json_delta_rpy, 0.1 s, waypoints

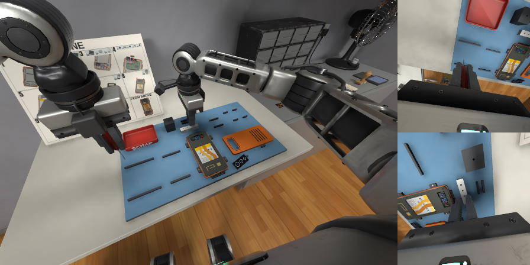R 491 -90 55, 0 0 -100, 99 12 0, 11. L 348 107 155, 0 0 -100, 16 -99 0, 12. Base. Head -15 47. Camera 117 -20 405, 65 -17 -74, -26 -97 0

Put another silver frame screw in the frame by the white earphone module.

{"right": {"position": {"x": 0.9, "y": -0.7, "z": -2.7}, "rotation": {"roll": 0.0, "pitch": -0.2, "yaw": 1.8}}, "left": {"position": {"x": 0.0, "y": -0.1, "z": 0.5}, "rotation": {"roll": 0.1, "pitch": 0.0, "yaw": 0.0}, "grip": 0.00}, "base": {"forward": 0.2, "left": 0.1, "turn_left": 0.0}, "head": {"pan": -0.1, "tilt": 0.0}}
